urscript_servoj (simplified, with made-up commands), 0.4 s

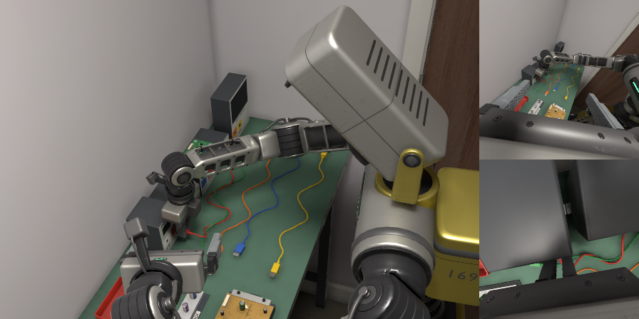R joints 57 21 -58 76 53 -96 50, 527 -130 46, 7 -1 -100, -12 -99 0, 11. L joints 48 56 -6 113 -58 85 -21, 379 186 400, 15 -89 -43, -98 -20 8, 110. Torso joints 464. Base. Camera 102 704 1071, 23 -72 -66, -97 -26 -6
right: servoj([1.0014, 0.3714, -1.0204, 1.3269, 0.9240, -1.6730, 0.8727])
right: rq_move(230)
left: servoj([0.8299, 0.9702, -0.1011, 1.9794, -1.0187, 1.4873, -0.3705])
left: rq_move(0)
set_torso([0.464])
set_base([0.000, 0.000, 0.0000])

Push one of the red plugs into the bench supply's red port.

right: servoj([1.0213, 0.3489, -1.0199, 1.2591, 0.9222, -1.6560, 0.8361])
right: rq_move(255)
left: servoj([0.8328, 0.9679, -0.1054, 1.9762, -1.0210, 1.4879, -0.3712])
set_base([0.000, 0.000, 0.0001])
